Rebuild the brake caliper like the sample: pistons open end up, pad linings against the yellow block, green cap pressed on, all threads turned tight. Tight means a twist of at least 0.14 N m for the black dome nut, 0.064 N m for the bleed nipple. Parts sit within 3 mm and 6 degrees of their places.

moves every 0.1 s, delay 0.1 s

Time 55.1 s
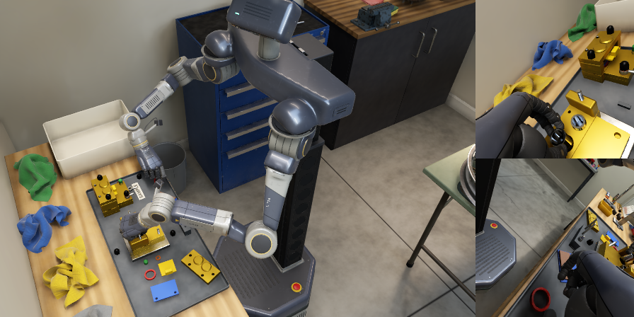C545 R418806537500600500562500422028t516517606i516577607m506544574r490540566l478539559e443738615 L414793463501598521600500497018t515470624i524438626m505438625r490458556l478458551e514758431

R502517502 L501505501e505503502
R501518501 L501504500499500501500e501499499
R501514500 L501503500
R501509500
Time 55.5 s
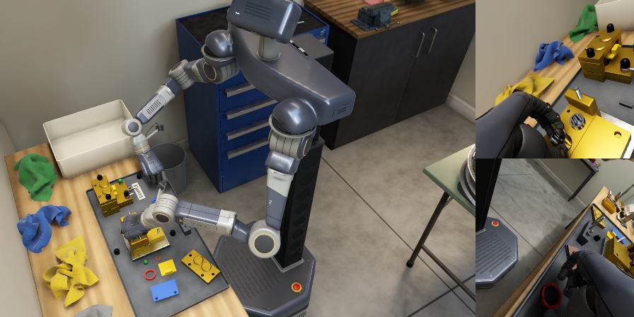C545 R419813538501600500562500422028t516517606i516577607m506544575r490540566l478539559e444741614 L414795463496598519600504498017t515470624i524438626m505438625r490458556l478458551e517759432

hold
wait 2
Li497517494r500499500
Lt505469487i496519492m500515493
L501502500t506463483i496522490m500518491
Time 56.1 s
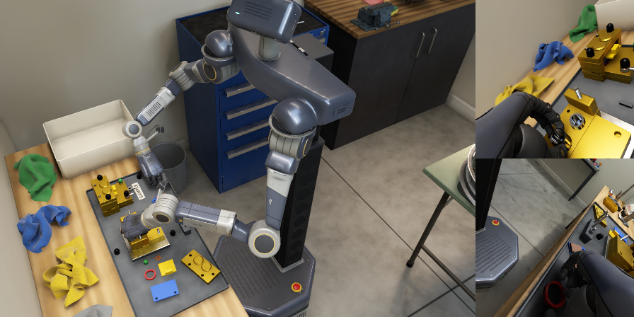C545 R419815538500600500562500422028t516517606i516577607m506544575r490540566l478539559e445742613 L414795463497598519600504498017t515470624i525438626m505438625r490457556l478458551e517759432

L501503499i496523490
L502505499t506462482
L502508500t505462482
L502510500
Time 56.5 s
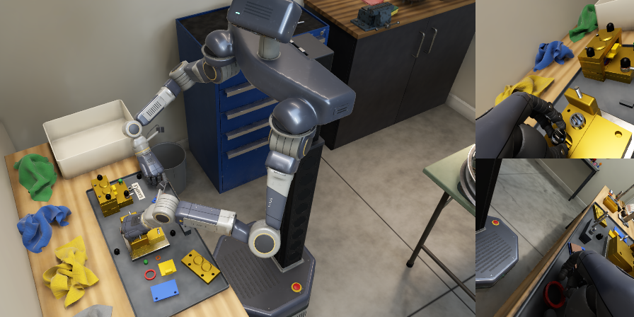C545 R419815538500600500562500422028t516517606i516577607m506544575r490540566l478539559e445742613 L414796463496598519600504498016t516470624i529440625m505439625r490457556l478458551e517759432

L502513500
L502515499i491516493
R500500499 L502517499
L503517499
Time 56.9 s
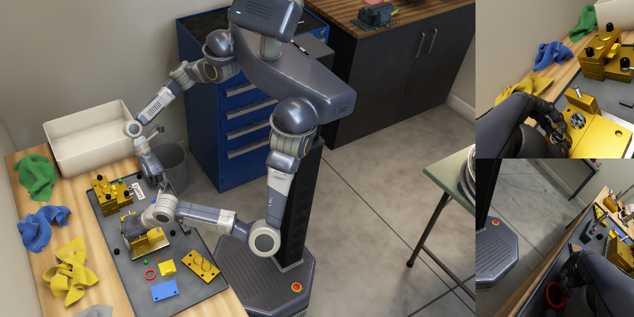C545 R419815538500600500562500422028t516517606i516577607m506544575r490540566l478539559e445742613 L414796464496598518600505498014t517469624i529441625m504439625r490456555l478458550e516759433

hold
hold
hold
hold
